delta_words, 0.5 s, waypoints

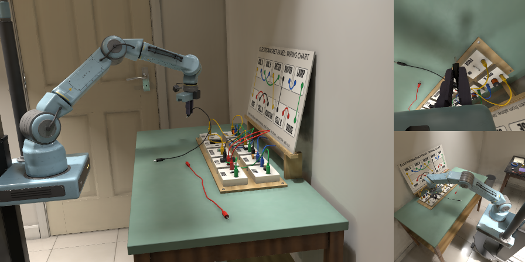R -49 353 1717, -8 100 5, 54 0 84, 11. Base. Camera 1304, -1 25 97, 100 6 0

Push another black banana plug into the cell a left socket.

R right 44 down 4 near 64 tipnear 8 ccw 22 tipright 20 close 11
